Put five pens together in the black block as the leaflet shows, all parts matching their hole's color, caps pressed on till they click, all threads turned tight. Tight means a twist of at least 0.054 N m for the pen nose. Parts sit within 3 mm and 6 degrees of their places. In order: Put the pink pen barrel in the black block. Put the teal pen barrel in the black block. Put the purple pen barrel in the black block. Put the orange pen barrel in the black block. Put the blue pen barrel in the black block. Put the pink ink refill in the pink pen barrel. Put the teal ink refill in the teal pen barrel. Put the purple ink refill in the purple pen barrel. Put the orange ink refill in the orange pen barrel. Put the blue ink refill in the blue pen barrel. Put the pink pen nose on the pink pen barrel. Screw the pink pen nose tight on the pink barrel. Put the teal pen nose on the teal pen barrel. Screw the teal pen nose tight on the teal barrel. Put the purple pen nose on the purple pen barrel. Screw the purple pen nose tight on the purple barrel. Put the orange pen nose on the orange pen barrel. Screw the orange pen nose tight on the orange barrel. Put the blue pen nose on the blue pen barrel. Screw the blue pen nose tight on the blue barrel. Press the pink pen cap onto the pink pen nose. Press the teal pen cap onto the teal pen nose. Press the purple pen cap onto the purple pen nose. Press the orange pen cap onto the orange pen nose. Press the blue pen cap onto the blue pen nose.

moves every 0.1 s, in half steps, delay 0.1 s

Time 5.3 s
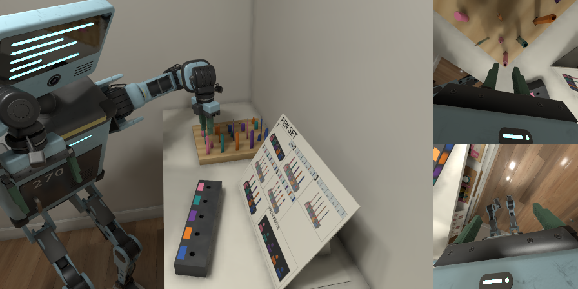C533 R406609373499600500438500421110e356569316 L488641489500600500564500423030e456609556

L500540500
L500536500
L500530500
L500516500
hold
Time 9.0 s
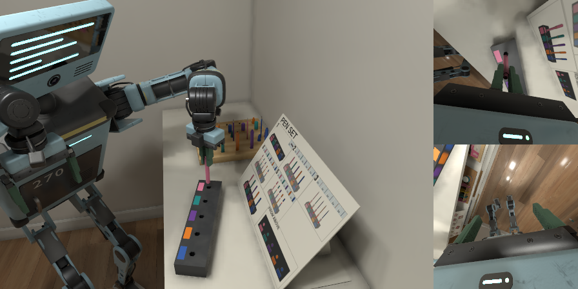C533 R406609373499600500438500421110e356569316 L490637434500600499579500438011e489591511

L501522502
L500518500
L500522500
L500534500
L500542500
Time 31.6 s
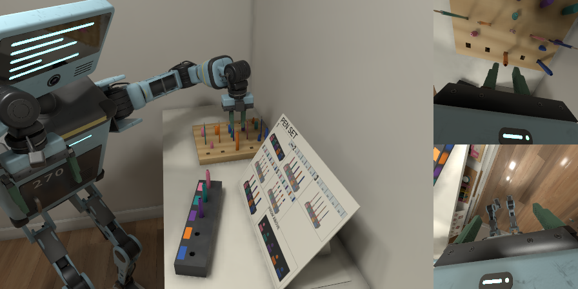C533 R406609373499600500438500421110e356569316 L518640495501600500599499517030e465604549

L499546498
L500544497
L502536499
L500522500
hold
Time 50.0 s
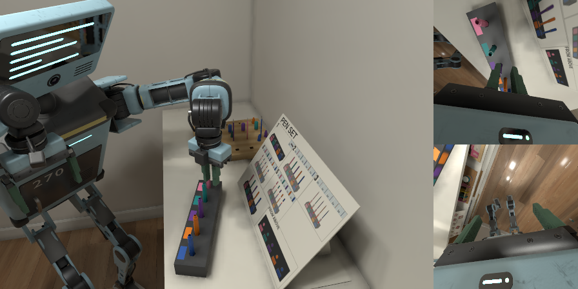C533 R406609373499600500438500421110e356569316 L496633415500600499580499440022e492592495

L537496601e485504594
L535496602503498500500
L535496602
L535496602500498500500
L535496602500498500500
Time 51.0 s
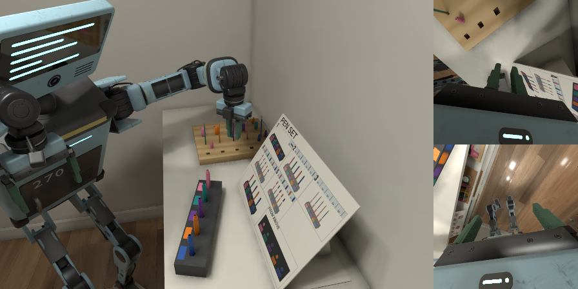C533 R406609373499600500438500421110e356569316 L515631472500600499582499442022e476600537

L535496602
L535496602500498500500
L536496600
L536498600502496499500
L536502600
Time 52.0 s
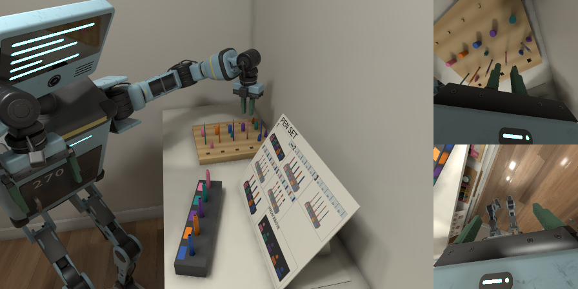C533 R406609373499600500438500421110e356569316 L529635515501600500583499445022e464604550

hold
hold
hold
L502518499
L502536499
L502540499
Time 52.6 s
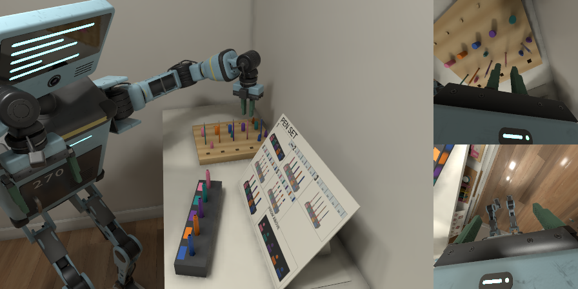C533 R406609373499600500438500421110e356569316 L529638514501600500583499444022e464604550

L500534500
L500520500
hold
hold
L500500500498500501478
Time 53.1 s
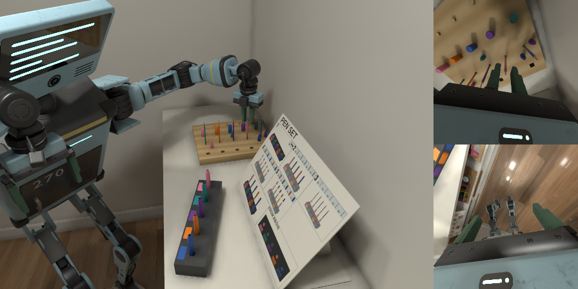C533 R406609373499600500438500421110e356569316 L530643514501600500583499445022e463604551

hold
hold
hold
hold
hold
L500490500
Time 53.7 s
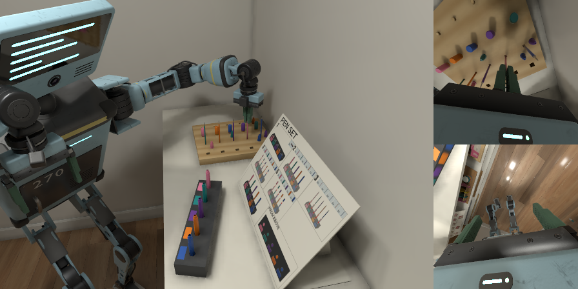C533 R406609373499600500438500421110e356569316 L530643514500600499583499445004e463604551

L500480500
L500470500
L499462496
L489450478
L477440457
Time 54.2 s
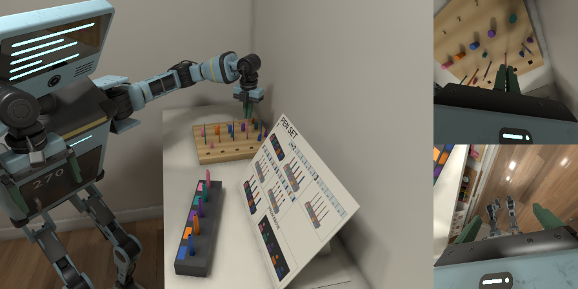C533 R406609373499600500438500421110e356569316 L529636514501600499583499445004e465603549

L466446434
L459460417
L456468409
L455468407
L453468408
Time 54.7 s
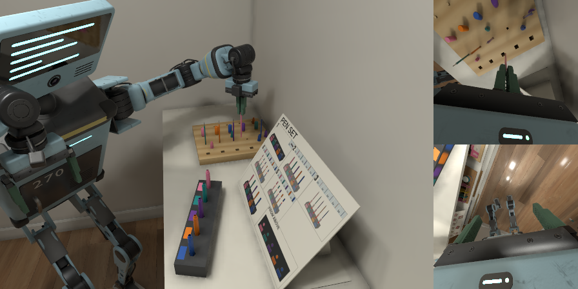C533 R406609373499600500438500421110e356569316 L519624493501600499583499445004e471601543

Re500500500 L454468410e531478461
L456468409e531472457
L456466409e532470451
L454468410e533470443
L456468409e532472438
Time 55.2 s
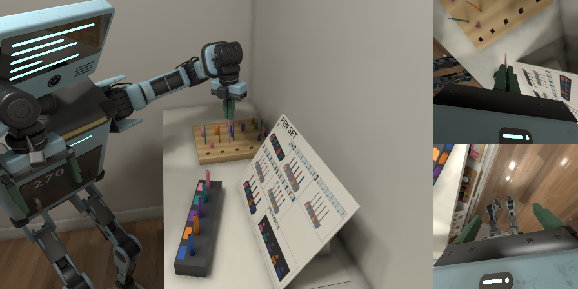C533 R406609373499600500438500421110e356569316 L507615468501600499583499445004e480594530

L455468407e531466429
L453468408e522454433
L454468410e517450430
L456472413498498501500
L466492431
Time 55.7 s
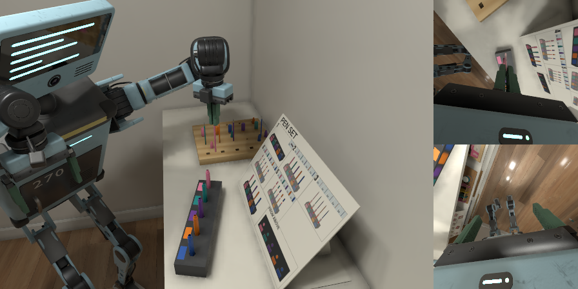C533 R406609373499600500438500421110e356569316 L494606443500600499583499445004e487583511

L477512453
L489518478
L498514494
L500508500
hold
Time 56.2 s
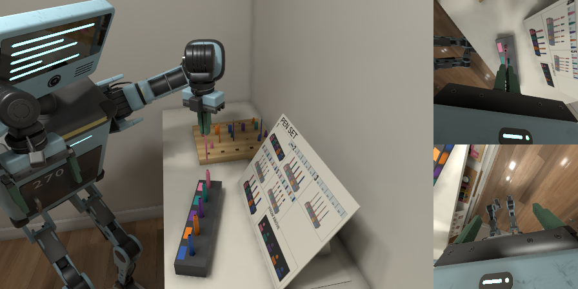C533 R406609373499600500438500421110e356569316 L490608434500600499584500445004e488583506

hold
hold
L500504500
L500508500
L501512502
L501512502
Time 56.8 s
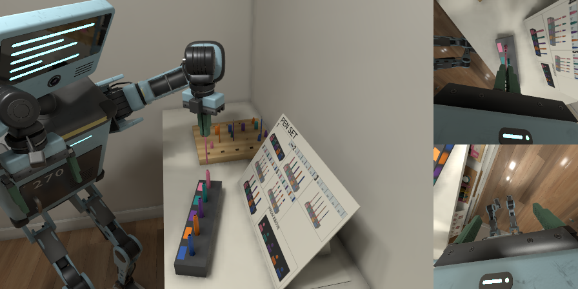C533 R406609373499600500438500421110e356569316 L490609434500600498584499445004e488584507

L500512500
L500512500
L500512500
L500510500
L500510500
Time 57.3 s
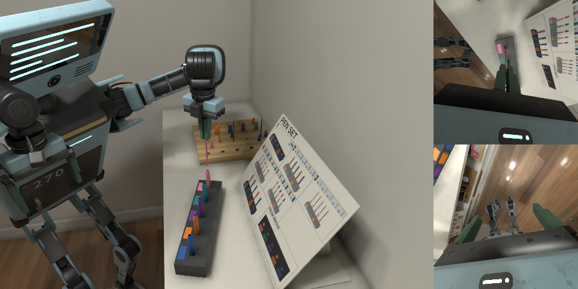C533 R406609373499600500438500421110e356569316 L490613434500600499584499445004e488585507

L500510500
L500512500
L500512500
L500512500
L500510500
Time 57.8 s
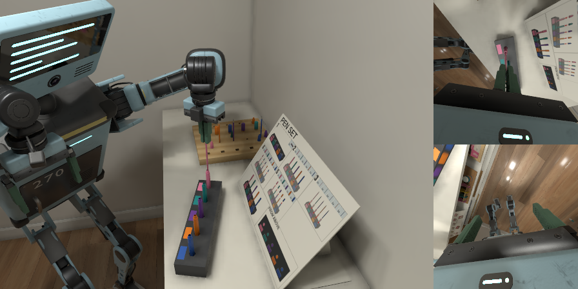C533 R406609373499600500438500421110e356569316 L490616434500600499584499445004e489587508

L500506500
hold
hold
L500518500
L500536500e500510507
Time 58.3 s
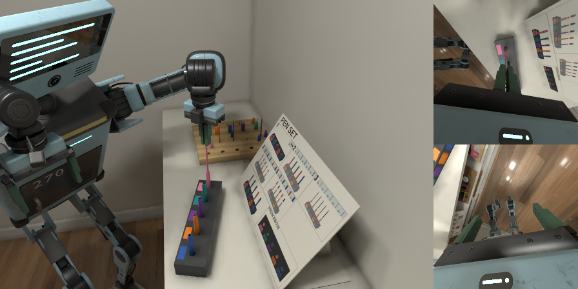C533 R406609373499600500438500421110e356569316 L490617434500600498584499445004e489588508

L500552500e500512510
L499560498
L499564498
L500562500
L500554500
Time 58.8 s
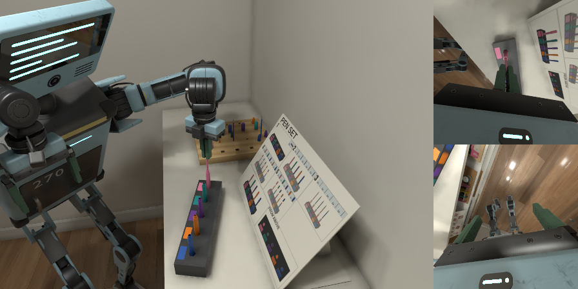C533 R406609373499600500438500421110e356569316 L490632434500600499584500445004e489593511

L500544500
L500530500
L500518500
hold
hold
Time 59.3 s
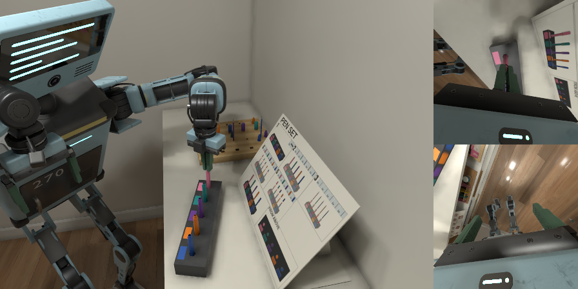C533 R406609373499600500438500421110e356569316 L490641434500600498584499445004e489596511

hold
L500500500500500500518
hold
hold
hold
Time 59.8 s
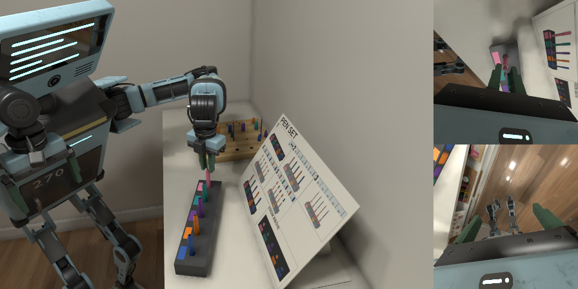C533 R406609373499600500438500421110e356569316 L490642434500600498584499445022e489596511

L500494500
L500486500
L500476500
L500466500
L499458516
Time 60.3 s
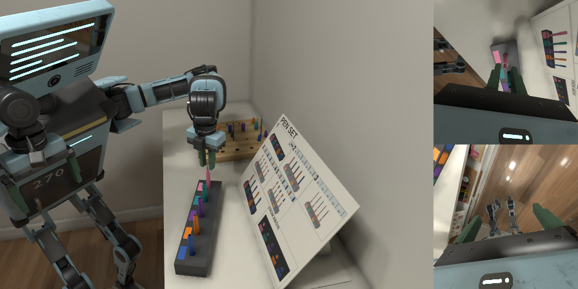C533 R406609373499600500438500421110e356569316 L490637434500600498584499445022e489595511

L497454541
L495462569
L494482589
L495498597
L496502598
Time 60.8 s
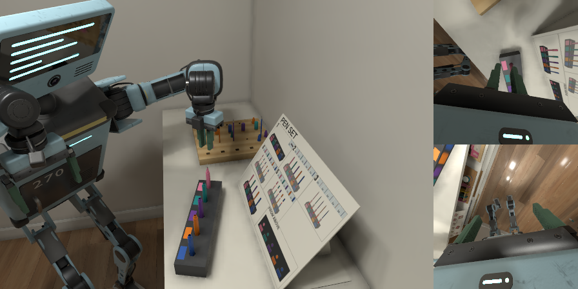C533 R406609373499600500438500421110e356569316 L489629453500600498584499445022e482596528

L495500597503500500500
L494500599
L494500599
L493500598
L493500598
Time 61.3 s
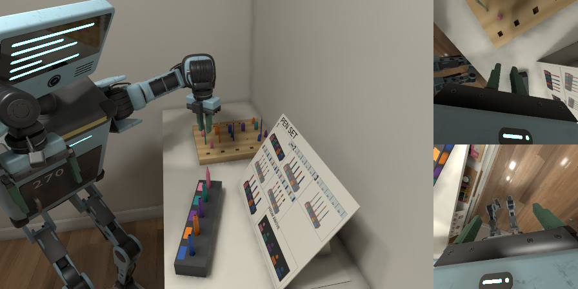C533 R406609373499600500438500421110e356569316 L487629480500600499584499445022e465603549

Re500500500 L495500597e429534555
L495504597e426530552
Re500500500 L494510592e417512549
L496518574502500499500e424496538
L499528540e448490524
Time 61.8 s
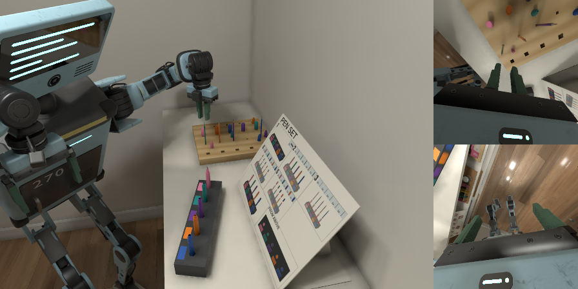C533 R406609373499600500438500421110e356569316 L485632505500600499584499445022e444607563

L500526514e470488513
hold
hold
hold
hold
L499518498e489492505
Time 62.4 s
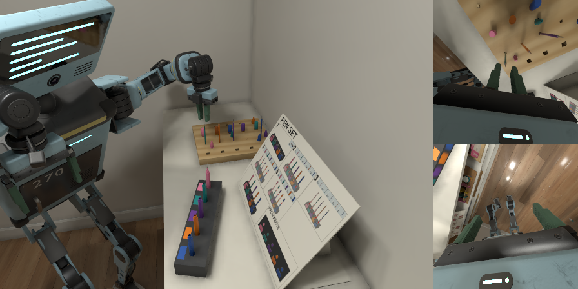C533 R406609373499600500438500421110e356569316 L485635507501600500584499445022e440606564

L499536498e481486508
L500540500e483488507
L500534500
L500520500
hold
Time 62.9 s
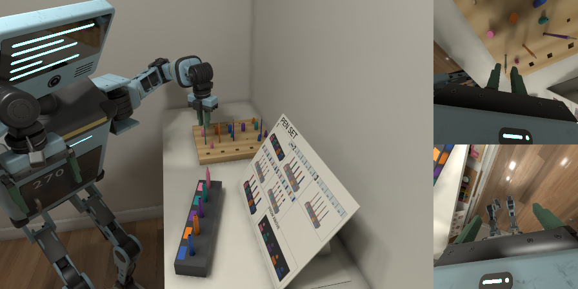C533 R406609373499600500438500421110e356569316 L485643507501600500584499445022e437603565

hold
L500500500500500500478
hold
hold
hold
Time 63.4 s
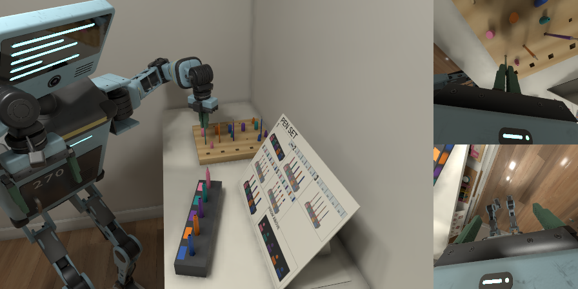C533 R406609373499600500438500421110e356569316 L485644507501600500584499445004e437603565

hold
hold
L500490500
L500480500
L500470500
L500462497
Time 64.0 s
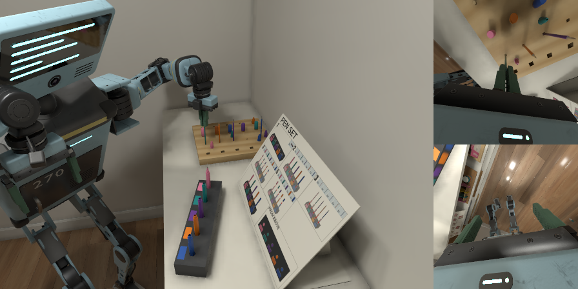C533 R406609373499600500438500421110e356569316 L485640507501600500584499445004e438603565

L501450477
L501442453
L502448426
L502460408
L503468400
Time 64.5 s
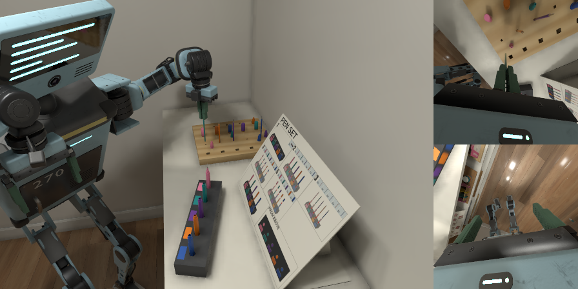C533 R406609373499600500438500421110e356569316 L485626492501600500584499445004e456602556

L502468398
L502468398
Re499500498 L502468398e578482409
L502468398e565468405
L502466398e555464408
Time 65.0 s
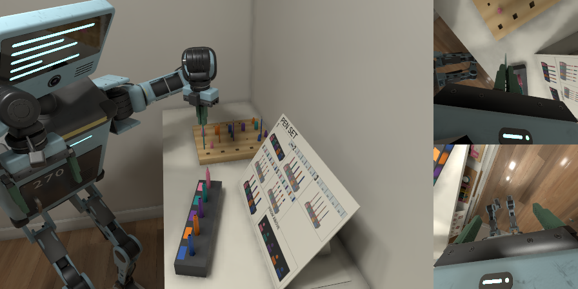C533 R406609373499600500438500421110e356569316 L486617464500600500584500445004e480598532

L502468398e545462407
L502468398e533452411
L500468400e519436419
L500468400e511438419
L503468400e508450411
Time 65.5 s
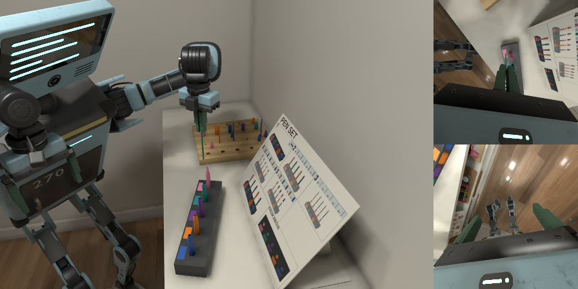C533 R406609373499600500438500421110e356569316 L487608436500600500584500445004e488583507

L504472404e500452417
L502492423497500500500e497466436
L500512448
L503520476
L503514493
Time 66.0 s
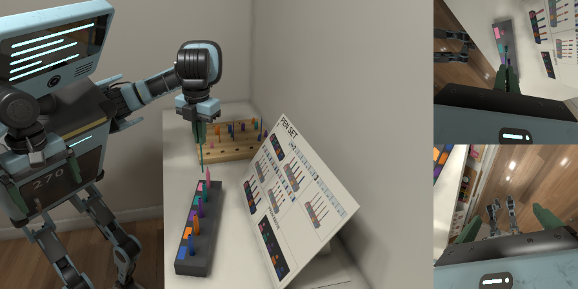C533 R406609373499600500438500421110e356569316 L488607418500600499584499445004e488577492

L500506500
L498502501
hold
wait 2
L500504500
L500508500
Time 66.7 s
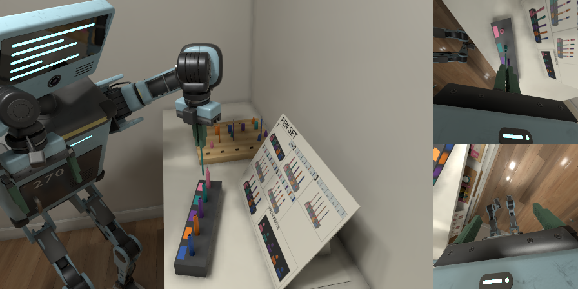C533 R406609373499600500438500421110e356569316 L488608418500600499584499445004e489578492

L500510500
L500510500
L502510499
L502510499
L500510500
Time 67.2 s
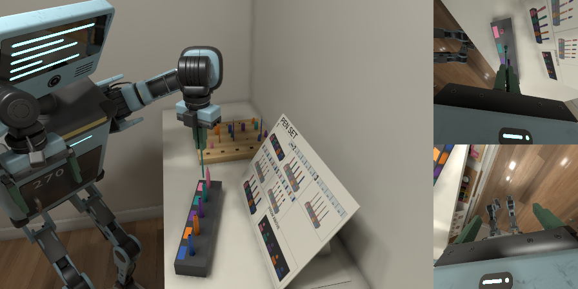C533 R406609373499600500438500421110e356570316 L488611418500600499584499445004e489579492

L500510500
L500510500
L500510500
L500510500
L500510500
